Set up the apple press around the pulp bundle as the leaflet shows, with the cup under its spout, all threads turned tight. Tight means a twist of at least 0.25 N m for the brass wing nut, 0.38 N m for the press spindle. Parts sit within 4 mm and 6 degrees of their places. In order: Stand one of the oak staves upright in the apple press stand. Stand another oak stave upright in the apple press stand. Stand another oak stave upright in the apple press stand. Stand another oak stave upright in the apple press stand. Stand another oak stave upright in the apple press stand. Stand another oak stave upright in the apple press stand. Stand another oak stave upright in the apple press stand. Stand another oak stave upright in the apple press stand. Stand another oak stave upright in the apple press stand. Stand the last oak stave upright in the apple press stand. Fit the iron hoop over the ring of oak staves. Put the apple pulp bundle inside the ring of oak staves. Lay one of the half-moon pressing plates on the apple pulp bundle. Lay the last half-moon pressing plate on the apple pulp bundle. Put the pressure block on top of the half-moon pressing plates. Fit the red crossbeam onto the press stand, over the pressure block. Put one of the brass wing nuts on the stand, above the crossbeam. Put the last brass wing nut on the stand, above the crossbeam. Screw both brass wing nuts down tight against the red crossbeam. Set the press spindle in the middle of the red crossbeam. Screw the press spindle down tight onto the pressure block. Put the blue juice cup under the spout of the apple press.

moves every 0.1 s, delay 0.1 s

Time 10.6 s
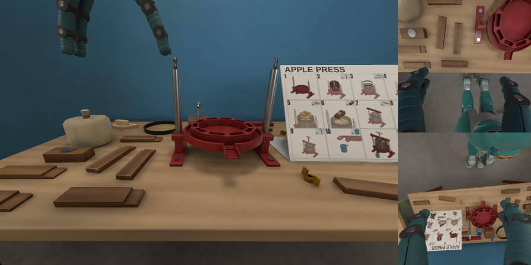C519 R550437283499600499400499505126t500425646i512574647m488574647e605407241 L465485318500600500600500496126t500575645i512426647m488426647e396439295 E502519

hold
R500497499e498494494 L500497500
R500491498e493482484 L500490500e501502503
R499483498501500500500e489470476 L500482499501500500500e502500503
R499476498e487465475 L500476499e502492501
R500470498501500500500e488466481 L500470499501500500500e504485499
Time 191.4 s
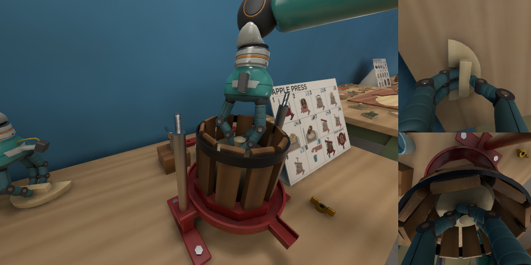C528 R520541317492597475587495450000t500488643i512493640m488512648e583472286 L387575318500600496521496402013t500515644i512485646m488484646e373487254 E500528

R502501499t500499500i500501500m500501500
R502500499500500499500t500498500i500502500m500502500
R502500499500501499500t500498499i500504500m500503499
R501499499t500497500i500505501m500504500
R501498499t500487501i500519504m500514498
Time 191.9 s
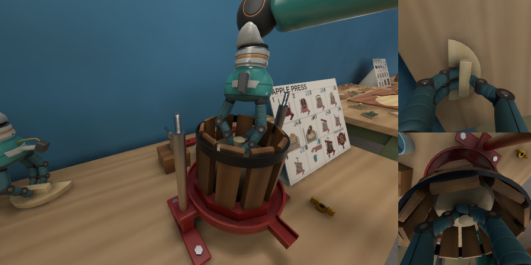C528 R520541317492597475587494450002t500485644i512494640m488514649e583472286 L387575318500600496520496402013t500515644i512485646m488484646e373487254 E500528

R500495500t500482501i500529506
R500491500t500487501i500533505m500508498
R500487500t500497500i500521503
R500483500t500504500i500507501
R500481500i500499500 Lt500472485
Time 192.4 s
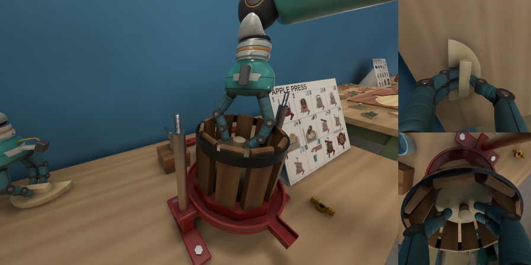C528 R520537317492597475587494450041t500468645i512527646m488526646e584470286 L387575319500600496520496402013t500515644i512485646m488484646e373487254 E500528

R500482500i500497500
R501486500
R500492500
hold
hold
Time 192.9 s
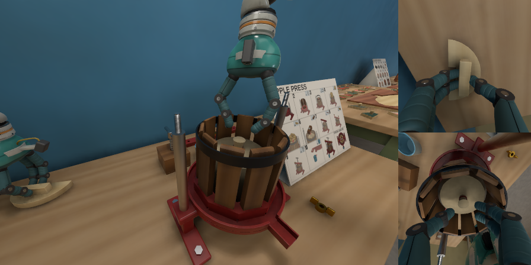C528 R520529317492597475586494450036t500473645i512526646m488526646e584466286 L387575319500600496521496402013t500515645i512485646m488484646e373487254 E500528

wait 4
R500499501
hold
hold
hold
R512492493501506499500e514490494 L500492500
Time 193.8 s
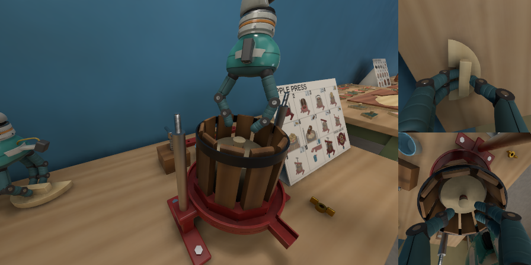C528 R520529317493597475587494450036t500473645i512526646m488526646e584466286 L387575319500600496520496402013t500515645i512485646m488484646e373487254 E500528

R525483486501512497500e529482488 L504483500500498500500
R537476480502517495500 L519475498500491500500
R544476475502521494500 L536476495500483501500
R548475475502523494500 L548473496501477501500
R549478474502523494500 L556474494500473500500
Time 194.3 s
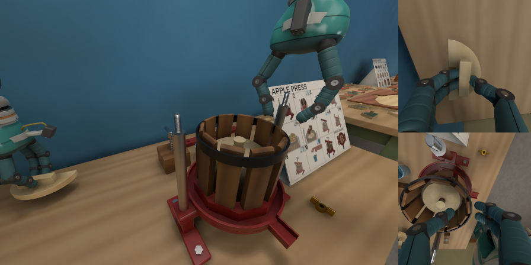C528 R538519308494598481568490427036t500473645i512526646m488526646e600457278 L398565317500600497538497407013t500515645i512485646m488484646e372483254 E500528

R551481474502524494500 L561472494500471500500
R552483475502524495500 L560467494500471500500
R553487475502523496500 L556463495500472500500
R554490475502523496500 L552460496500471500500
R555493476503523496500 L547459497500471500500
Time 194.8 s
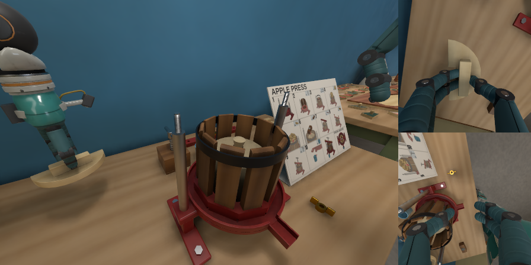C528 R566510294496599488528490405036t500473645i512526646m488526646e623448254 L429547315500600499580499440013t500515645i512485646m488484646e377480261 E500528

R554494477503523496500 L542460497500471500500
R554496478503523496500 L540458498500471500500
R555497479503523496500 L540455498500471500500
R556498480503523497500 L540454498500471500500
R558498481503524498500 L541455498500471500500e529478522
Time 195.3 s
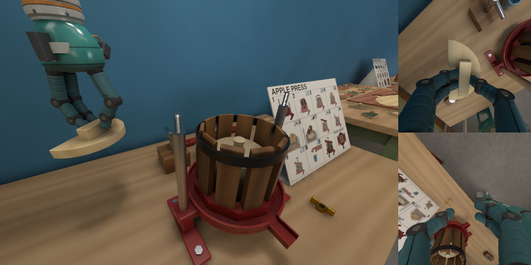C528 R596507281499600496483495402036t500473645i512526646m488526646e634444222 L453523313501600500599499490013t500515645i512485646m488484646e388474273 E500528

R560500482504524498500 L543459497500471499500
R558501483504522498500e497497459 L544465496500471499500e534475519
R544501487503517499500 L546472495500471500500e536472517
R528501493502511499500 L548477494500472499500e539476515
R514501497501505499500 L551484493500472499500
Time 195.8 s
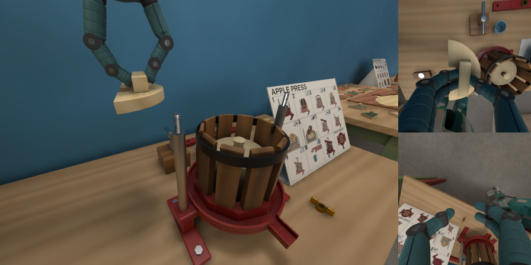C528 R625507273500600502447502415036t500473645i512526646m488526646e633441198 L477504311501600501590499543013t500515645i512485646m488484646e407461284 E500528

L554489492501471499500
L556497490501471499500
L556503489500473499500
L544505491500479499500
L529505495501486499500
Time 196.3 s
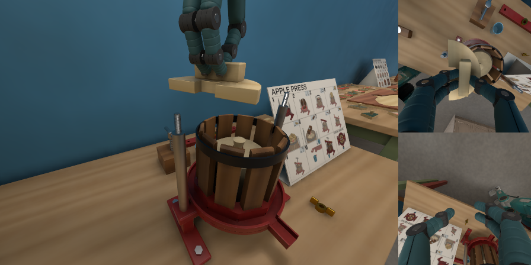C528 R627507272501600503445503417036t500473645i512526646m488526646e633441197 L507501306501600502557498582013t500515645i512485646m488484646e433455290 E500528

L513503498501493499500
hold
hold
hold
hold
hold
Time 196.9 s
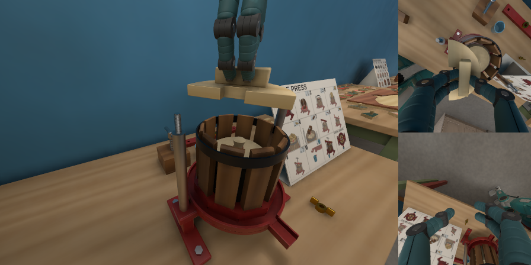C528 R627507272501600503445503417036t500473645i512526646m488526646e633441197 L512502305502600503549496587013t500515645i512485646m488484646e439455291 E500528

L500500499
L499501498
hold
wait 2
B500500501
B500498503
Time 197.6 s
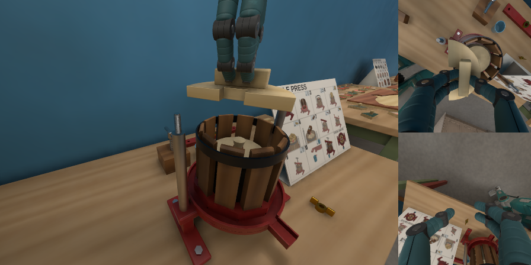C528 R627507272501600503445503417036t500473645i512526646m488526646e633441197 L512503305502600503549496587013t500515645i512485646m488484646e439456291 E500528

B500495506
R501501500 B500492510
B500489513
B500487517
B501484520
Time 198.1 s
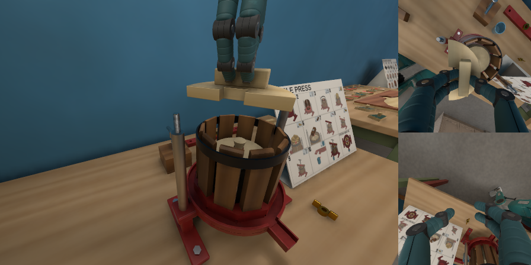C528 R627507272501600503445503417036t500473645i512526646m488526646e632441196 L512503305502600503549496587013t500515645i512485646m488484646e439456291 E500528

B501481524
B501479527
B500477530
B500474532
B501472535
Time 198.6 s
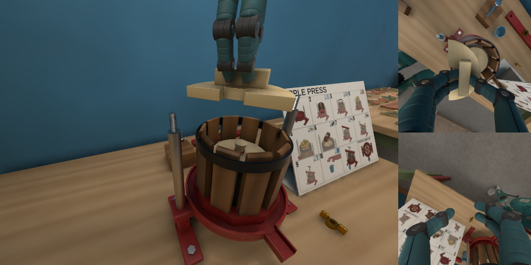C528 R627507272501600503445503417036t500473645i512526646m488526646e631441195 L512503305502600503549496587013t500515645i512485646m488484646e439456291 E500528

B501470538
Lt500473486i500526487m500526487 B501469540
B502467542
B502465544
B502464546
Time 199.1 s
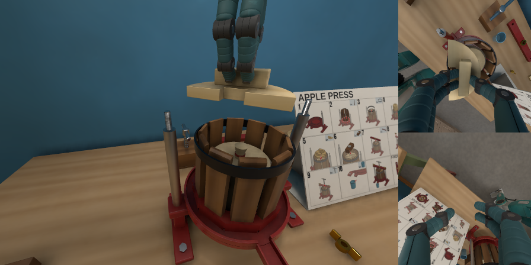C528 R627507272501600503445503417036t500473645i512526646m488526646e631441194 L512503305502600503549496587013t500515645i512485646m488484646e439456292 E500528

B501464547
B501463548
B502462548
B502461549
B502460550
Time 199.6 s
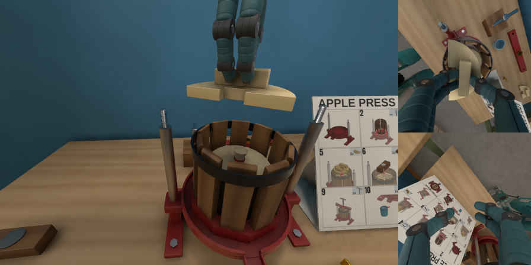C528 R627507272501600503445503417036t500473645i512526646m488526646e631441194 L512503305502600503549496587013t500515645i512485646m488484646e439456292 E500528

B502460551
B502461550
B502462549
B502463548
B501463547
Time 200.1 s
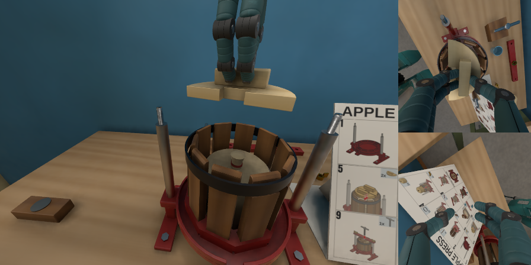C528 R627507272501600503445503417036t500473645i512526646m488526646e631441194 L512503305502600503549496587013t500515645i512485646m488484646e439456292 E500528

B501464546
B501464545
B502466543
B502468541
B501470538
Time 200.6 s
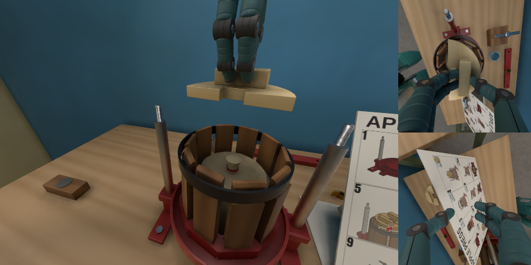C528 R627508272501600503445503417036t500473645i512526646m488526646e631441195 L512503305502600503549496587013t500515645i512485646m488484646e438456292 E500528

B501472536
B501473534
B500476531
B500478528
B501481525
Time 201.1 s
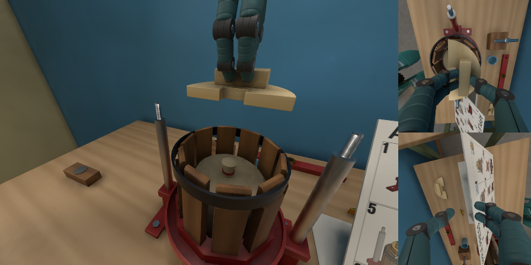C528 R627508272501600503445503417036t500473645i512526646m488526646e631441195 L512503305502600503549497587013t500515645i512485646m488484646e438456291 E500528

B501483521
B500486518
B500488515
B500491511
B500494507
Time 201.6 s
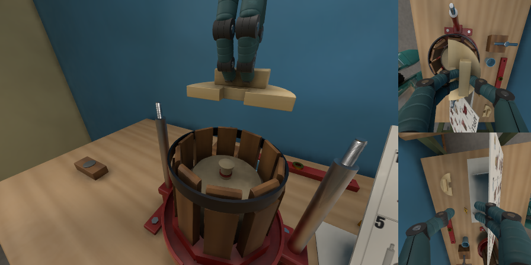C528 R627508272501600503445503417036t500473645i512526646m488526646e632441196 L512503305502600503549496587013t500515645i512485646m488484646e439456291 E500528

B500497504
hold
hold
hold
hold
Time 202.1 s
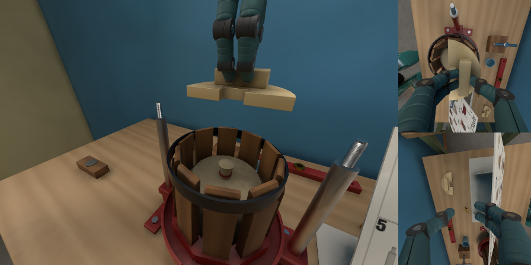C528 R627507272501600503445503417036t500473645i512526646m488526646e633441197 L512503305502600503549496587013t500515645i512485646m488484646e439456291 E500528

hold
R504513506 L494517503500499500500
R508527513 L489534505
R511539520 L488536506500499500500
R514546524500499500500 L491527506500499500500
R515549524 L495515503500499500500
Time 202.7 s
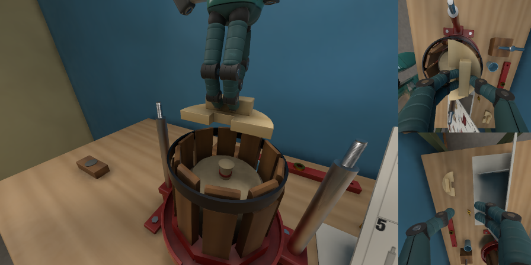C528 R630518278501600502445503417036t500473645i512526646m488526646e634442203 L509514307502600503548496588013t500515645i512485646m488485646e435462291 E500528

R515549523
R515549523
R515549524501499499500
R515550524 L500500500
R515548523e496526537
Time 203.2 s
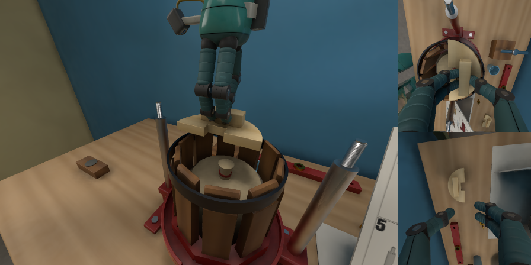C528 R638545290501600502446502416036t500473645i512526646m488526646e636451224 L507518307502600503547496588013t500515645i512485646m488485646e434464291 E500528

R512538518e495521530
R507523513501499500500
R503511506
hold
hold
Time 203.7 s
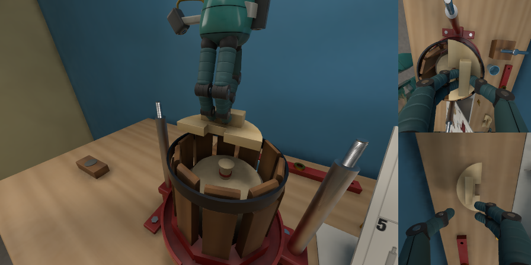C528 R644562299501600502447503415036t500473645i512526646m488526646e634460237 L507518307502600503547496588013t500515645i512485646m488484646e434464291 E500528

hold
R505500494500501500500 L506501498500501500500
R509500490500502500500 L511501497500502501500
R510500489500502500500 L511500497
R508500491500502500500 L509500497500501500500
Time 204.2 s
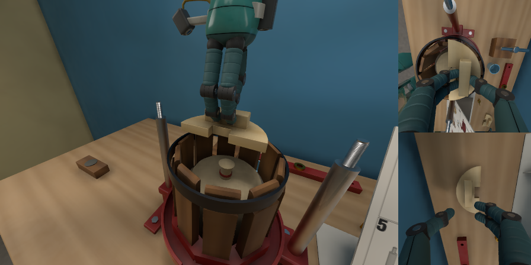C528 R646562296501600503446503416036t500473645i512526646m488526646e634460235 L510518307501600503548497588013t500515645i512485646m488485646e436464291 E500528

R504500495 L505500498
hold
hold
hold
R500511498 L501502499
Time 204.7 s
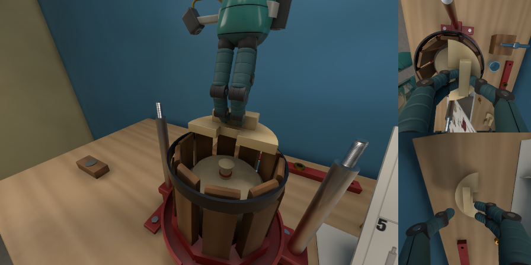C528 R648563294501600503444503417036t500473645i512526646m488526646e635459233 L512518306501600503549497587013t500515645i512485646m488484646e439464291 E500528

R500522496 L501505498
R500527496 L501507499
R500526498 L501508500
R500521499500500499500 L500511500
R499513500 L500514500
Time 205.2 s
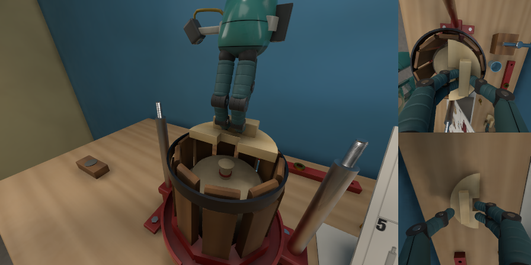C528 R648574292501600502444503417036t500473645i512526646m488526646e634465236 L512521305501600503549497587013t500515645i512485646m488485646e439465292 E500528

R499505500 L500516500
L500518500
L500518501
L500516500
L500509500
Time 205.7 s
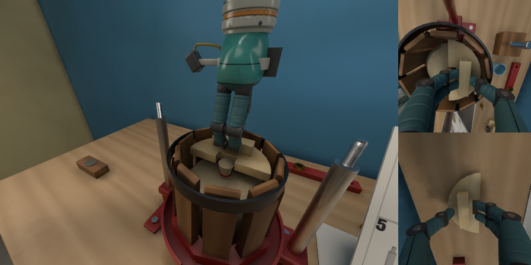C528 R647577292502600502444503417036t500473645i512526646m488526646e634467238 L512531306501600503549497587013t500515645i512485646m488485646e439470291 E500528

L500503500
hold
hold
R500501500t500507500i500493500m500492500 L500502499
Rt500511500i500489500m500489500 L500504499
Rt500511500i500489500m500489500 L500504499
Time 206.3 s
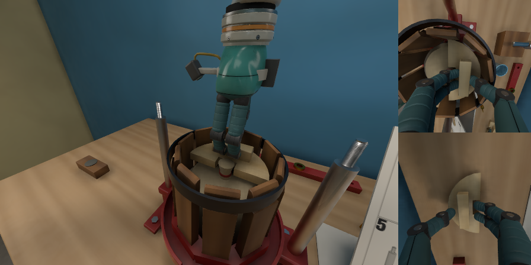C528 R647577292502600502444503417029t500476645i512522646m488523646e634467238 L512533305501600503549497587013t500515645i512485646m488485646e439472291 E500528

Rt500505500i500496500m500496500 L500503500500501500500
Rt500508497i500494498m500494498 L500502500
Rt500519491i500485494m500485494 L500501500
Rt500529483i500477489m500477489
hold
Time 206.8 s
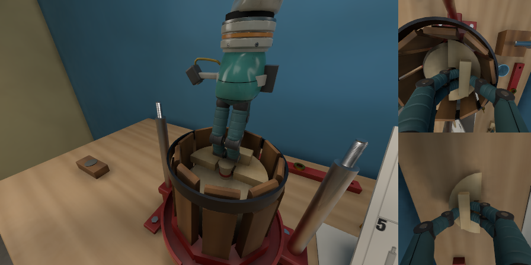C528 R647577292502600502444503417014t500484644i512516646m488516646e634467238 L512535305501600503550497587013t500515645i512485646m488485646e439473291 E500528

Rt500528484i500476489m500477489 Lt500479490i500520491m500520491
Rt500528485 Lt500493498i500507498m500507498
Lt500501500i500499500m500499500
Lt500502500i500498500m500498500
Lt500501499i500497500m500497500
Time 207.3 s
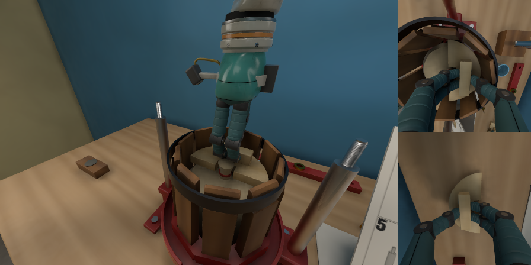C528 R647577292502600502444503417013t500485644i512516646m488516646e634467238 L512535305501600503550497587017t500518646i512484646m488484646e439473291 E500528

hold
R500498500 Li500499500
R500492500 L499495500
R497484502500499500500 L499489500m500496501
R483479509500491500500 L500483499
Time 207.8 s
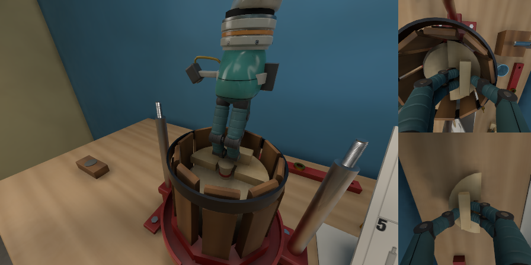C528 R647574292502600502444503417013t500485644i512516646m488516646e634466237 L512533305501600503550497587020t500519645i512482646m488483646e439473291 E500528

R467477516499481500500 L498482502t500501500i500499500m500500501
R455478522499474500500 L491482514
R447480526499470500500e492493517 L482483526499499500500i500499500m500501500
R444480527498468500500 L473484538t500501501m500499500
R443479526499468500500 L466486546m500499500
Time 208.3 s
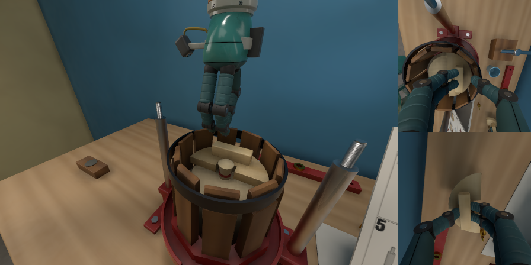C528 R625563303501600502485502401013t500485644i512516646m488516646e632461240 L507524313501600502549497587021t500520645i512481646m488481647e436468291 E500528

R441478523499468500500 L458493547500499500500
R440473522499468500500 L452498544
R442471520499469500500 L452504535500499501500
R444471516499469500500e482492526 L455508528
R447472513499468500500 L454512524
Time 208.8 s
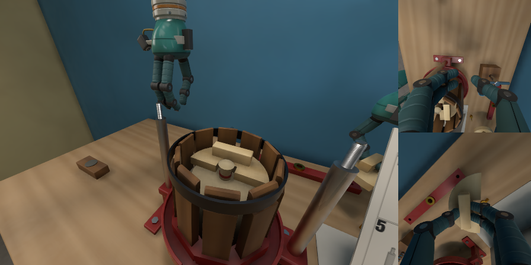C528 R593549316501600501544500410013t500485644i512516646m488516646e625460253 L483522336501600501548499588023t500520646i512481646m488481647e425466290 E500528

R450472511499468501500 L451514522500499500500
R450469510499469501500 L448517521
R449468508499469500500 L445521519
R448468506499468500500 L443525514500499501500
R448468505499468501500 L443528510
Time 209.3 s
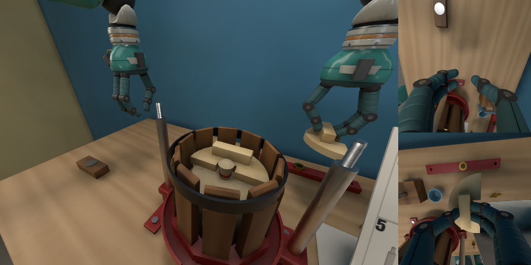C528 R565533321501600499588499452013t500485644i512516646m488516646e614455266 L454532347501600501547499588023t500520646i512481646m488481647e412470287 E500528

R449470501499469501500e473488519 L447529507500499500500
R450474496499469501500e473488517 L450530503
R452478491500468501500e475491515 L452530500500499501500
R454483487500468501500e477494513 L453531497
R456487481499469501500e478495512 L455533495
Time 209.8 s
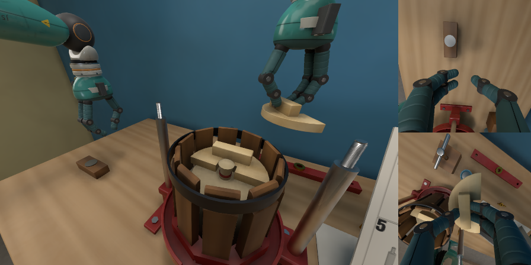C528 R538518320500600498599500511013t500485644i512516646m488516646e600450277 L426548349500600500545500589023t500520646i512481646m488481647e401477281 E500528

R457491476499469501500e478497511 L456533493500499500500
R459496470499468501500e479499510 L465527493
R460499466500468502500t500527486m500476489 L477516496
R462505460500469502500 L490508498
R466509457499470502500
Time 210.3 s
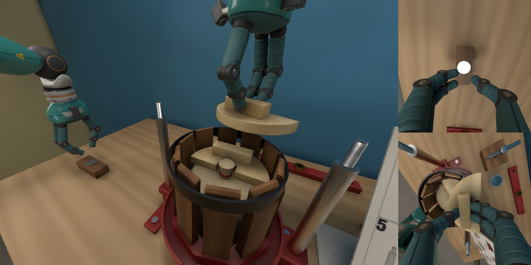C528 R515515304499600497575503566013t500485644i512516646m488515646e588448283 L407562346500600500544500590023t500520646i512481646m488481647e394484276 E500528

R475509465499477501500 L500500500
R484507476500485501500
R492503488500493501500
hold
hold
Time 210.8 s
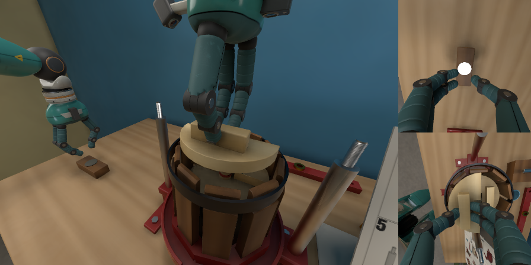C528 R505519290498600496551504586013t500485644i512515646m488515646e580450286 L407562346500600500544500590023t500520646i512481646m488481647e394484276 E500528

hold
R501502499 L500509500t500508500i500492500m500492500
R502505498 L500518500499501500500t500517500i500483500m500483500
R502508499 L500525499499502501500t500518500i500482500m500482500
R501509500 L500527500
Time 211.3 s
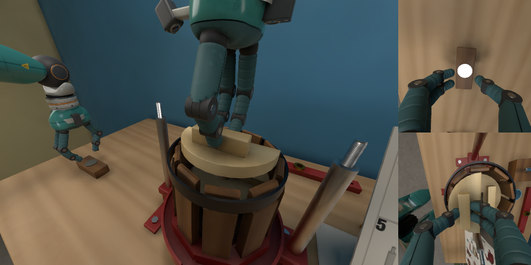C528 R505520289498600496551504586013t500485644i512515646m488515646e580451286 L407567346500600499545501589044t500532646i512470647m488470647e395486276 E500528

R500511500500499500500 L500526500
R499514500 L500522500
R499516499500500500500 L500515501
R499518498e497507502 L500510500
R499518498e497507501 L500505500
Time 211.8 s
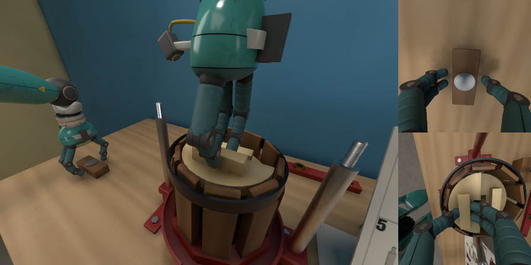C528 R505528289498600496550504586013t500485644i512515646m488515646e580455287 L407579346499600499546501589061t500540646i512462646m488461647e401493277 E500528

R499516499e498508501
R500509499
hold
hold
hold
R500501502500500501500 Lt500496500i500504500m500504500
